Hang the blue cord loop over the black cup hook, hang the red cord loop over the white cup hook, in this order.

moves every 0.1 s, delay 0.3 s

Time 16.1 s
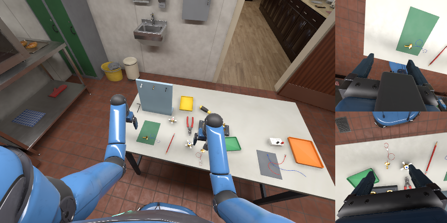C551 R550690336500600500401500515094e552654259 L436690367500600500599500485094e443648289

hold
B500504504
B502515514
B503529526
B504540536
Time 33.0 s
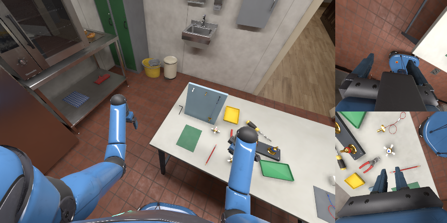C551 R590688323512598515425519437024e558657245 L436690367500600500599500485094e443648289

R523529468513532509500
R520530472514531505500
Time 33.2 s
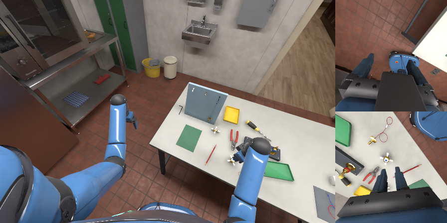C551 R596694315502598519409510460024e557658239 L436690367500600500599500485094e443648289

R517529476513527501500
R511519485509518498500
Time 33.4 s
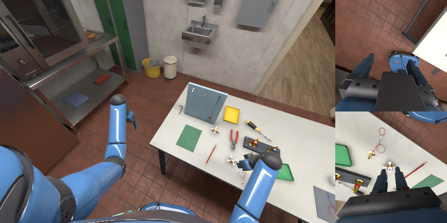C551 R602701308498596527401502485024e554659233 L436690367500600500599500485094e443648289

R504507494
hold
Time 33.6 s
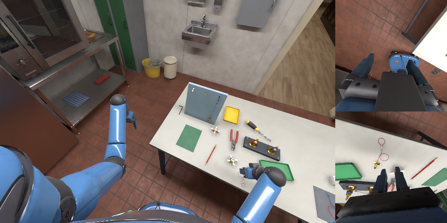C551 R606708302502593537400499509024e548658226 L436690367500600500599500485094e443648289

hold
hold
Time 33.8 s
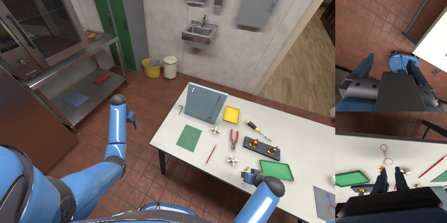C551 R608711300508590542402499520024e543658223 L436690367500600500599500485094e443648289

R500500500
R501504499499501500491
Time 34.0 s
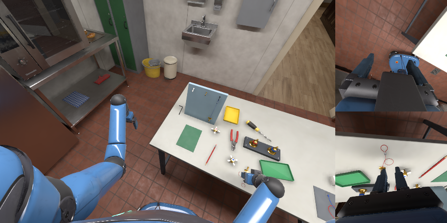C551 R608711299508590542402500519024e543657222 L436690367500600500599500485094e443648289

R502511497499503500500
R504518495499504500500
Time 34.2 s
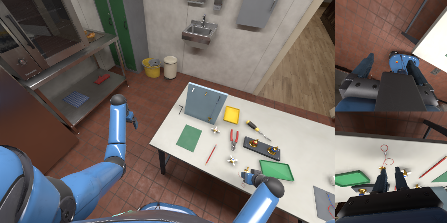C551 R608711299508590542402500519024e543657222 L436690367500600500599500485094e443648289

R505523494498504501500
R505521495498504501500
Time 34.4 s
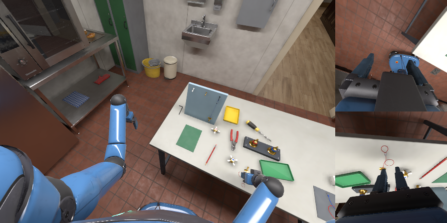C551 R608713299509591541402500521024e543658222 L436690367500600500599500485094e443648289

R503517496498503500500
R501512498
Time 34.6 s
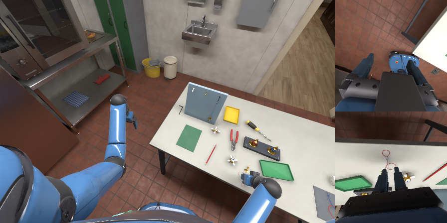C551 R609717298510591540403500524015e543657222 L436690367500600500599500485094e443648289

R501509499
R500507500
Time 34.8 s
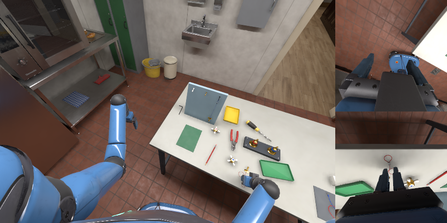C551 R610722297510592538404500526015e543658223 L436690367500600500599500485094e443648289

R500503500
hold
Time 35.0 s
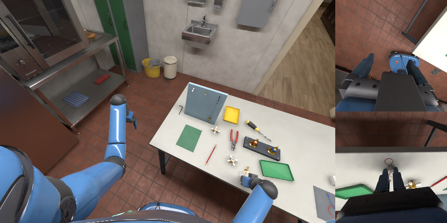C551 R610725296511592537404500527015e544658223 L436690367500600500599500485094e443648289

hold
R500501500500500500491
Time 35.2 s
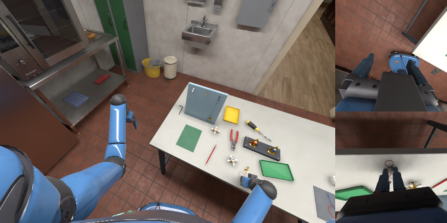C551 R610726297511592537404500527015e544658223 L436690367500600500599500485094e443648289

hold
hold
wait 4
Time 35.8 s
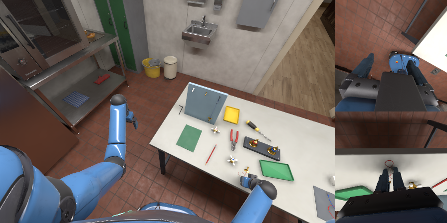C551 R610726297511592538404500527015e544658223 L436690367500600500599500485094e443648289

R501501500500500500497
hold
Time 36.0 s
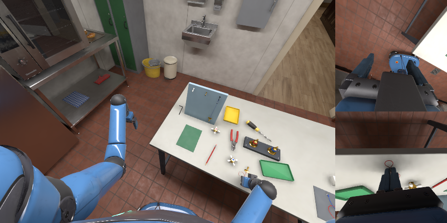C551 R610726297511592537404500527005e544658223 L436690367500600500599500485094e443648289

R500501500
R500501500500500500507
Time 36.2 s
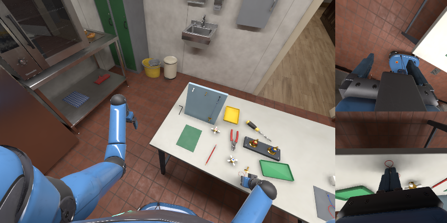C551 R610726297511592538404500527005e544658223 L436690367500600500599500485094e443648289

R500499500498499501500
R500496500495498502500
R500491502492495502500
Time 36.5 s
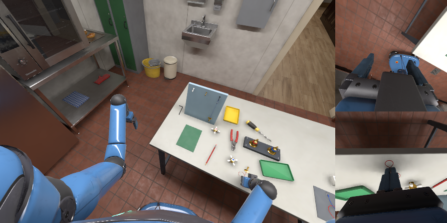C551 R610726297511592538404500527005e544658223 L436690367500600500599500485094e443648289

R501488504489490502500
R502486506488485502500
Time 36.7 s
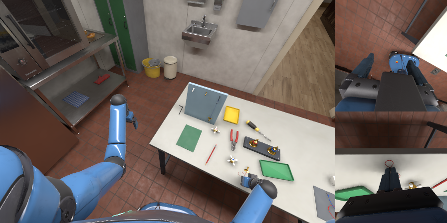C551 R610725297510593535403500526005e545658224 L436690367500600500599500485094e443648289

R503485507487482502500
R503482508486479501500
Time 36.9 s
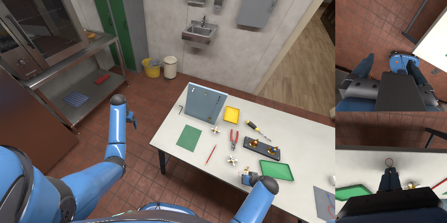C551 R610723297507595529402500521005e547658225 L436690367500600500599500485094e443648289

R504478510486475499500
R505477511487472498500
